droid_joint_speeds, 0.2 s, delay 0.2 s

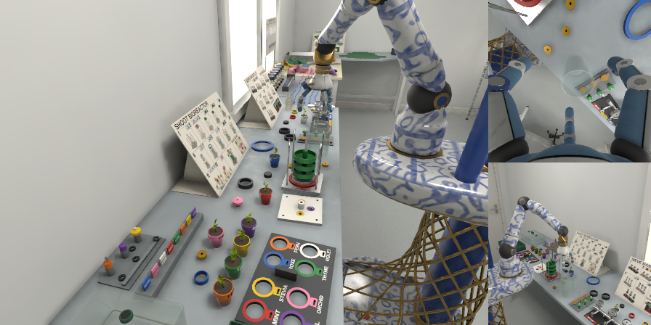R joints -36 30 -70 120 37 55 2, 410 -134 219, 1 1 -100, 54 -84 -1, 125, tips 0 -70 146, 61 35 146, -61 35 147. Torso joints 592. Base. Camera 164 996 602, 40 -78 -48, -89 -45 -2

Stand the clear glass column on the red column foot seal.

[0.36, 0.15, 0.15, -0.11, 0.14, 0.02, -0.05, 0.12, 0.000, 0.000, 0.000, 0.000, 0.000, 0.000, 0.000, 0.000, 0.000, 0.000, 0.000, 0.000, 0.00]
